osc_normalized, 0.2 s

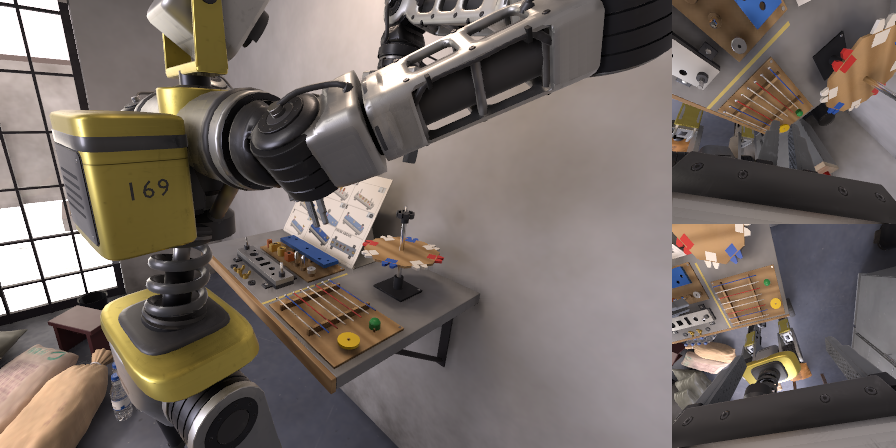R 258 -179 395, -17 3 -98, -16 -99 0, 110. L 367 70 186, -8 -52 -85, 47 -77 43, 14. Base. Camera -196 -496 454, 70 64 -32, 68 -73 3

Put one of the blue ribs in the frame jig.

[0.000, 0.000, 0.000, 0.000, 0.000, 0.000, -1.00, 0.048, -0.021, -0.187, -0.032, 0.310, 0.433, 0.75, 0.000, 0.000, 0.000]
